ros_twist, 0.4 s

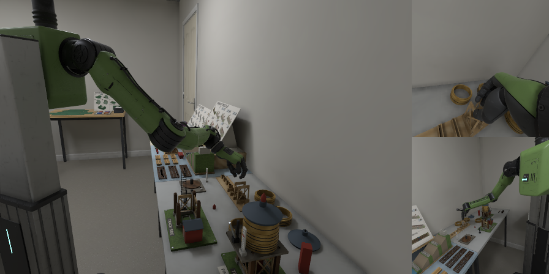R 366 -605 119, 16 -23 -96, -25 -95 18, 15, tips 15 32 124, 23 62 125, 6 62 125, -10 40 66. Base. Camera -533 -759 524, 91 31 -26, 33 -94 3

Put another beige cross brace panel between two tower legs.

twist: {linear: {x: -0.002, y: -0.009, z: -0.010}, angular: {x: 0.10, y: -0.06, z: -0.69}}
gripper: {position: 0.015}
thumb: {thumb_x: 0.000, thumb_y: 0.000, thumb_z: 0.000}
index: {index_x: 0.000, index_y: 0.000, index_z: 0.000}
middle: {middle_x: 0.000, middle_y: 0.000, middle_z: 0.000}
ring: {ring_x: 0.000, ring_y: 0.000, ring_z: 0.000}
cmd_vel: {linear: {x: 0.000, y: 0.000}, angular: {z: 0.000}}
